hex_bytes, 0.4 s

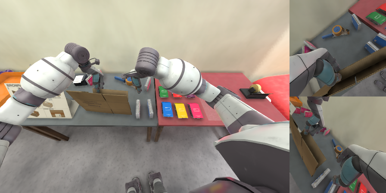R -45 444 417, 3 100 -8, -35 8 93, 49, tips 21 31 153, 30 106 155, 6 96 155. L -318 500 454, -4 84 -53, -7 -54 -84, 0, tips 22 -50 152, 30 -67 153, 6 -70 153. Base. Head -14 52. Camera 768, 0 79 62, 100 0 0

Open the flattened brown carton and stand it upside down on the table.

800800800800800800B8B8018218027FF75080080179D8007FE7FA7F5800800800FEF800800800800800800800800800800800800800800
